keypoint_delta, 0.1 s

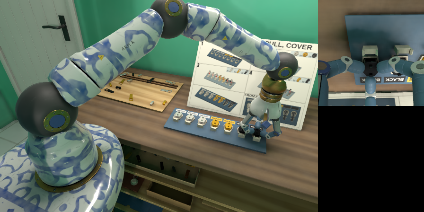R 328 478 528, 2 100 8, -60 -5 80, 21, tips 0 -20 132, 16 9 133, -15 8 133. Base. Camera 496, -1 57 82, 100 2 0

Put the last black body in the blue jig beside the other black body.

R500500500502500497497500504t500499500i501500500m499500500 B500500500
